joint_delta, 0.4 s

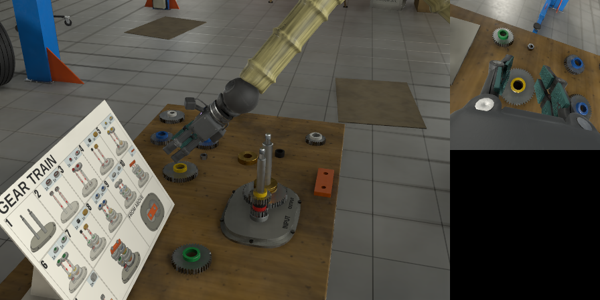R joints 133 11 11 94 -112 -23 -67, 965 -271 80, 69 -19 -70, -28 -96 -1, 54. Torso joints 510. Base. Camera 885 859 688, -3 -88 -48, -100 3 1

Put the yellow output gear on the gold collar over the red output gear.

R474507511496453486540500
